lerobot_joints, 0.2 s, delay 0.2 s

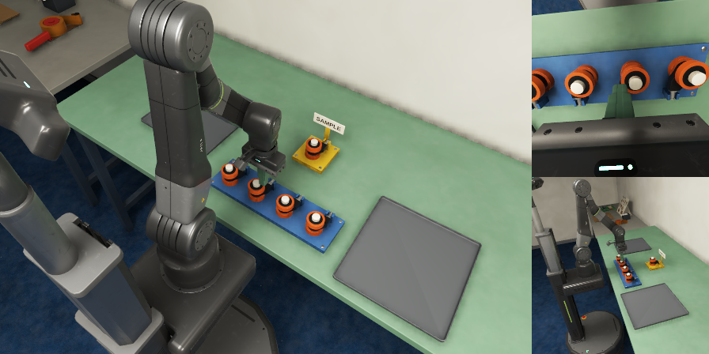R joints -8 19 123 0 39 9, 343 -27 107, 0 -1 -100, 2 100 -1, 0. Torso joints 498. Base. Camera -233 -420 982, 52 35 -78, 57 -82 1
{"j1.pos": -8.1, "j2.pos": 18.6, "j3.pos": 122.6, "j4.pos": -0.5, "j5.pos": 38.8, "j6.pos": 9.3, "grip.pos": 0, "t1.pos": 498.0, "forward.pos": 0.0, "left.pos": 0.0, "turn_left.pos": 0.0}

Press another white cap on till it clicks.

{"j1.pos": -13.1, "j2.pos": 21.1, "j3.pos": 123.5, "j4.pos": 0.0, "j5.pos": 35.4, "j6.pos": 13.9, "grip.pos": 0, "t1.pos": 498.2, "forward.pos": 0.0, "left.pos": 0.1, "turn_left.pos": 0.0}
